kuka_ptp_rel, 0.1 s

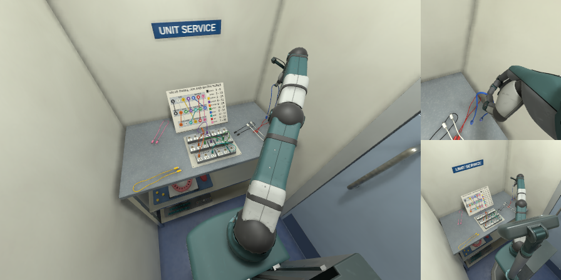R joints 42 49 34 56 28, 649 -486 349, 27 14 -95, 44 -90 0, 0, tips 18 37 106, 20 51 108, 7 45 66. Torso joints 639. Base. Head -19 47. Camera 16 147 740, 65 -22 -73, -32 -95 0

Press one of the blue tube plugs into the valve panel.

GRIP(0.4)
